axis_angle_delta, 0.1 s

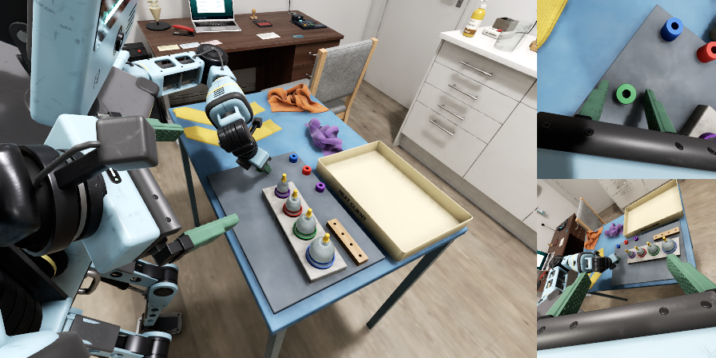R 317 -167 420, 58 64 -50, 49 -77 -41, 110. L 445 281 30, 39 38 -84, 70 -71 0, 50. Base. Camera 356 -393 638, 12 70 -70, 99 -11 7

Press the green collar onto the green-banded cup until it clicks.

right position: 0.0 0.0 0.0
left gripper: 1.0
